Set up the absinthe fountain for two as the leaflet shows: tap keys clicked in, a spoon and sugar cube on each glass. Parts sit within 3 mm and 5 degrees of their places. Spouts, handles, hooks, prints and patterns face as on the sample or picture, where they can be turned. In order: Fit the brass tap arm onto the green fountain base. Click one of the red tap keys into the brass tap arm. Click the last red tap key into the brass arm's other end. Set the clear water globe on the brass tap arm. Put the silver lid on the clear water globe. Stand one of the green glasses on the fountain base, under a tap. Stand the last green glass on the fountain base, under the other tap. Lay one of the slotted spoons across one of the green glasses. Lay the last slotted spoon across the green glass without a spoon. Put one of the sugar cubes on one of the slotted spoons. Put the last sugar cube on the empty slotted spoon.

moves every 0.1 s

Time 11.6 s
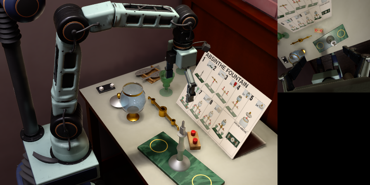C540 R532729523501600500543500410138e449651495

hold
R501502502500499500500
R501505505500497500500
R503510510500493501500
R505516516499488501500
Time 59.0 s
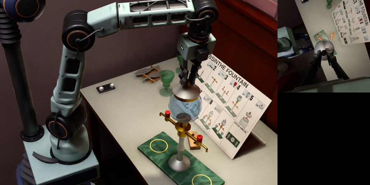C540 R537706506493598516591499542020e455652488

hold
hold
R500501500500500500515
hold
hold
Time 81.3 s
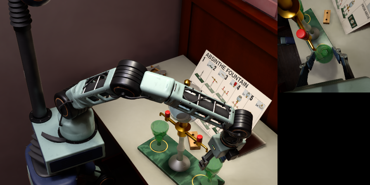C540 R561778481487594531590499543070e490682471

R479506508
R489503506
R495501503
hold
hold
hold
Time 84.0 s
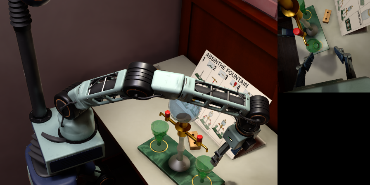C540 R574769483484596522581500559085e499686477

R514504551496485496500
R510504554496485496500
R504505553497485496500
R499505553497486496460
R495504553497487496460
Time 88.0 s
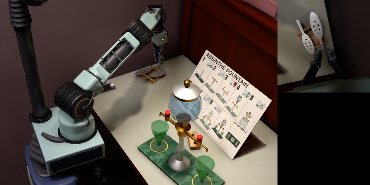C540 R520799669509599506449500586020e494710581

hold
R500503499
R500507499
R500512499e505507498
R499514499500499500500e505508500
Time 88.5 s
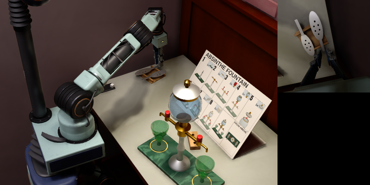C540 R520802668510599506449500586020e495711581

R499513500
R499509500
R500505500
hold
hold
R499500500500500500481
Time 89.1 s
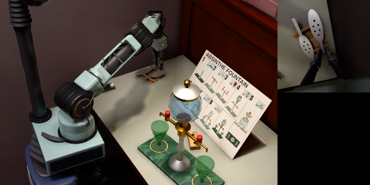C540 R520806668510599506448500585020e496713581

hold
hold
hold
hold
hold
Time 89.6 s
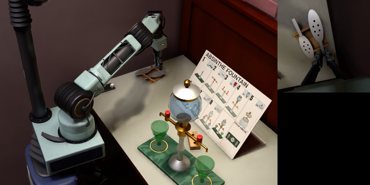C540 R520806668510599506448500585010e496713581

hold
hold
R500493500
R501485499500501500500
R504477491500503501500
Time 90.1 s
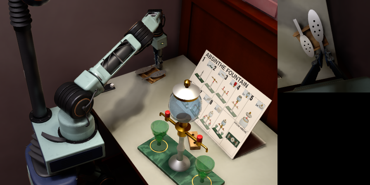C540 R520803668510599506449500586010e495711581

R507474481499506501500
R512471469499511501500
R515473459499515501500
R518476453500517501500
R518479451499517502500
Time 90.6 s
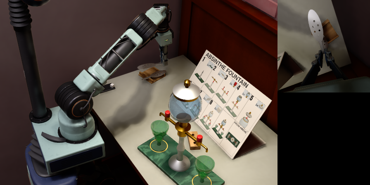C540 R527789651510599504468499595010e499695566

R517481451499517502500
R518482451499517501500
R518483450499517501500
R517484450499518502500
R518485449499518502500e497481466
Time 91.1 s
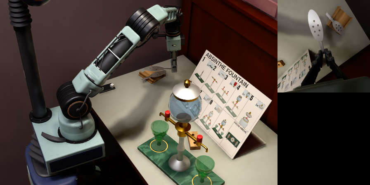C540 R537779624508600501501499600010e499680547

R517486450499517501500e496483468
R517486449499517501500
R517486449500518501500
R517487449500518501500
R517488449499517501500
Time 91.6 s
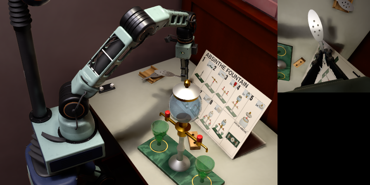C540 R547771596507600499533498594010e495671530

R516489449499517501500
R516490448499518501500
R516489448500517500500
R516490448500517500500
R515491448499517500500
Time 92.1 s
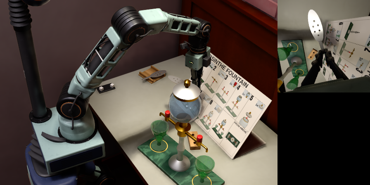C540 R556766568505600498562499578010e489665518

R515491448499517500500
R514491447499517500500
R514492446499518500500
R513493447499518500500
R512493447499518500500
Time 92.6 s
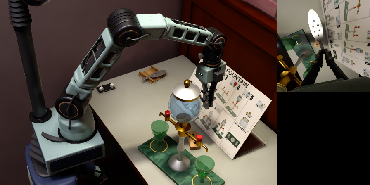C540 R564761539504600495584499554010e485663510

R511494446499518500500
R511495446499518500500
R510496446499519499500
R508497447499519499500
R506498449499519500500
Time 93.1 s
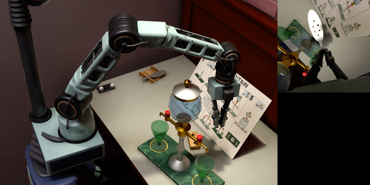C540 R570758510502600493598499522010e485664504

R504499450499519500500e504506484
R501501453499519500500
R498502455498519500500
R495504459498519500500
R492506463499519500500
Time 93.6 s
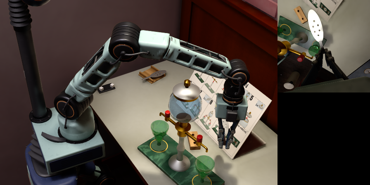C540 R571759485499600491599499485010e487667497

R487508468499519500500
R483510472499519500500
R478511478499518500500
R474514482499519501500
R469516487499519501500
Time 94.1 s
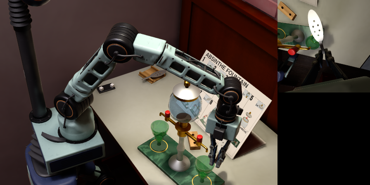C540 R561765470496600491587499451010e484665494

R466518492500519500500
R463519497500518500500
R463519500500516500500
R469515503500512501500
R478510503500508501500
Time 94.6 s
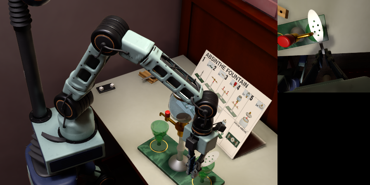C540 R543775468494600492568499427010e476660496

R489506503500504501500
R495503502500502500500
hold
hold
hold
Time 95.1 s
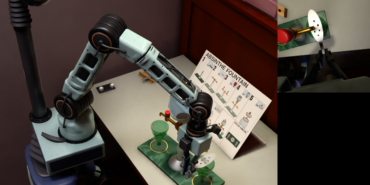C540 R539777469493599493565499424010e475660497

R500502500
R501503500501499501500
R501504500
R501504500
R500503500
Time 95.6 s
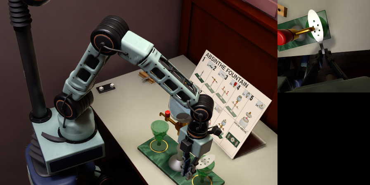C540 R540778469492599493566500425010e476661496

hold
R500501500
R500502500500500500511
hold
hold
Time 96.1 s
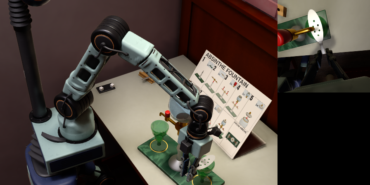C540 R540779469492599493566500425021e476661496

hold
hold
hold
R500493500
R501486500
R509479499500501500500
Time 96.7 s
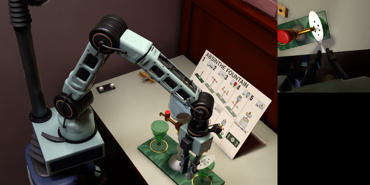C540 R540775469492599493566500424021e475660497

R519475498499502501500
R533473499499503501500
R542473501499504502500
R547476508499504502500
R546480516498504502500
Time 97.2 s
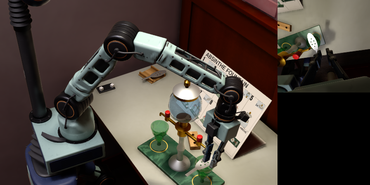C540 R560761471489599492561501421021e485665496

R541485528498504502500
R535489539498503502500
R525494547498503501500e519512514
R515499552499502501500
R506502554
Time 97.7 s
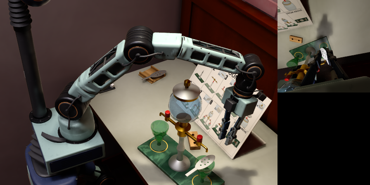C540 R573757495485598490556500417021e497673503

R501505555500501500500
R496506554
R493507554500501500500
R491508553
R489509553
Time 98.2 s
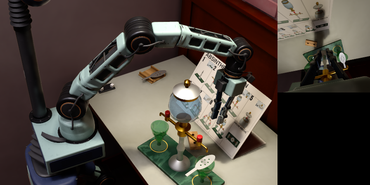C540 R570761524485598490555500417021e497671515

R486510553
R484510552501501499500
R482510551
R481510550
R480512550501500499500
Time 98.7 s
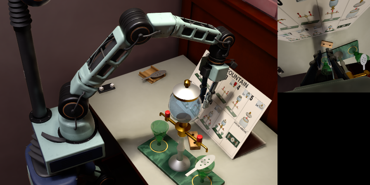C540 R560766552486599490554500416021e494669525

R479512549
R477511549502500499500
R476511549502500499500
R475512547502500498500
R474513547502500498500e496499514
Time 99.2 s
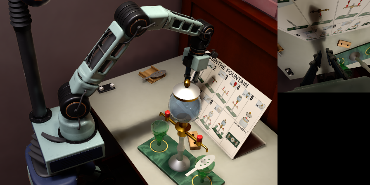C540 R546773578489599493554500416021e490669534

R474513546501500498500
R474513546501500498500
R472513546502501498500
R472513545502501498500
R471514544502500498500
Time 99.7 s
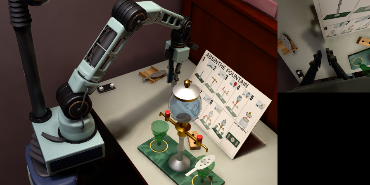C540 R531780603492600495554500416021e488670545

R471514544502500498500
R470514544502500497500
R470515543502500497500
R469516543502500498500
R470517542503500498500
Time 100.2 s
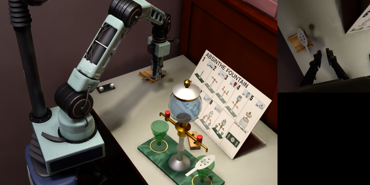C540 R514788626497600498554500416021e484674558

R471518541503500497500
R472519537502500497500
R479517528
R486514518501500499500
R493509509
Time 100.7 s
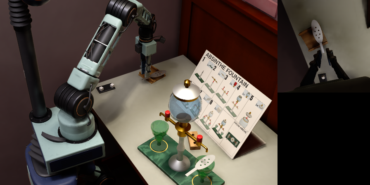C540 R502797641500600500554500416021e480680570

R497505504e503503500
R500502500501500500500
hold
R500500500
hold
R500501500
